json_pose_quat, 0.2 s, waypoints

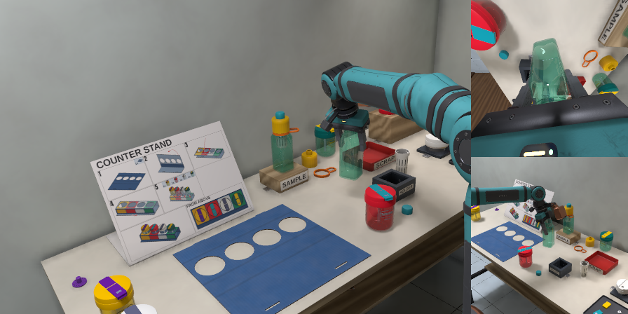R 686 -209 994, 14 -30 -94, 92 40 1, 57. Camera -263 613 1534, 83 -38 -41, -46 -88 -10
{"arm": {"position": [0.686, -0.209, 0.994], "rotation": [0.141, 0.539, 0.826, -0.088], "gripper": 0.057}}

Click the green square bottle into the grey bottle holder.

{"arm": {"position": [0.672, -0.273, 1.018], "rotation": [0.135, 0.593, 0.788, -0.097], "gripper": 0.045}}
